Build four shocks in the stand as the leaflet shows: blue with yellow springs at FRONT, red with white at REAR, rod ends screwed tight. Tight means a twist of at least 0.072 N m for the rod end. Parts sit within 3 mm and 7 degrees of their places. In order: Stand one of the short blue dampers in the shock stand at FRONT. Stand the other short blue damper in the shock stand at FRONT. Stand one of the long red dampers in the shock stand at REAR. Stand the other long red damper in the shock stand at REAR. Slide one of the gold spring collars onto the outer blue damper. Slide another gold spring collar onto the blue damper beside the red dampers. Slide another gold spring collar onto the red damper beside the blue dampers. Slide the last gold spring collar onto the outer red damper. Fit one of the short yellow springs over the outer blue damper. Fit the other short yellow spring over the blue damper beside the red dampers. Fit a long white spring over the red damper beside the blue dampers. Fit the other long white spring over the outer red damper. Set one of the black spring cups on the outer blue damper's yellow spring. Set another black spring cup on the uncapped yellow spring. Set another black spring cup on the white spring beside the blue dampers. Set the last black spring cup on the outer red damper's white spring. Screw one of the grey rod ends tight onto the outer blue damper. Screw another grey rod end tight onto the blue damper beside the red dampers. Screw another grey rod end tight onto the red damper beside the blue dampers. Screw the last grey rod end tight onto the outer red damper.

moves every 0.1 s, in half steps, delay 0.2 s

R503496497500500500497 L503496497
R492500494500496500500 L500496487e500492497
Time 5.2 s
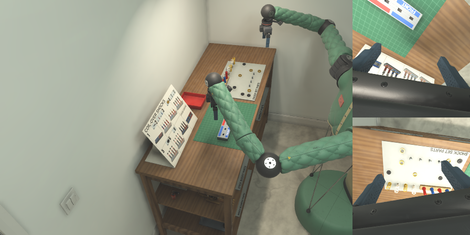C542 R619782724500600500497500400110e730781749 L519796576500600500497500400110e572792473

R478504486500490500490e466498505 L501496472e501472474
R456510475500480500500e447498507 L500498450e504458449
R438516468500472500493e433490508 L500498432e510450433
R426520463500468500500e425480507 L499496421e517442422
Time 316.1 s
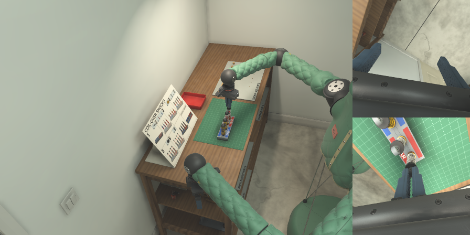C542 R542819612500600500422500562006e638791690 L488796443500600500497500400110e573769353

hold
hold
R503496497500492500500
R501496496502454501500
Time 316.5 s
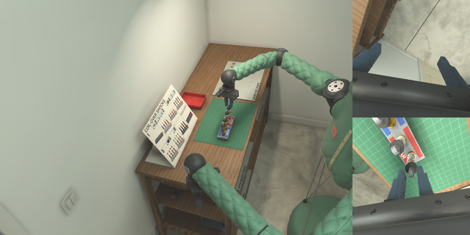C542 R542819612500600500422500562022e639791690 L488796443500600500497500400110e573769353

R501496498502414501500
R501496498500394500500
R501496498500390500500
R503496497500390500500e485502495
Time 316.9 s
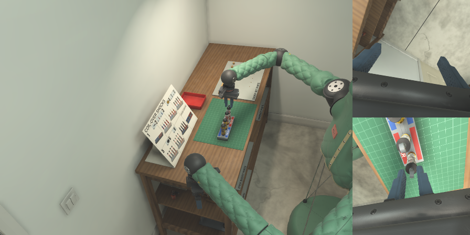C542 R542819612500600500409500542022e638791690 L488796443500600500497500400110e573769353

R503496497500392500500
R501496498500392500500
R501496498500390500500
R504496498500390500500
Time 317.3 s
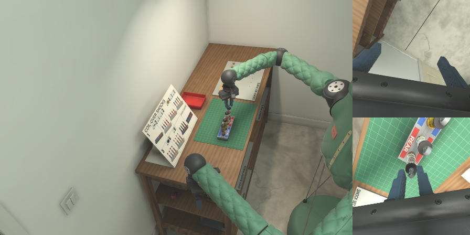C542 R542819612500600500408500461022e638791690 L489796443500600500497500400110e573770353

R504496498500392500500e488498495
R501498498500392500500
R501496498502392501500
R501496498502392501500
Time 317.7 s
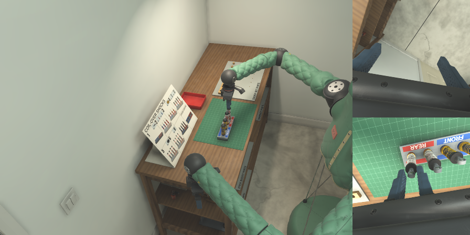C542 R543819612500600500477500403022e638790690 L488796443500600500497500400110e573769353

R501496498500392500500
R503496497500390500500
R503496497500390500500
R501498498500392500500e490502497
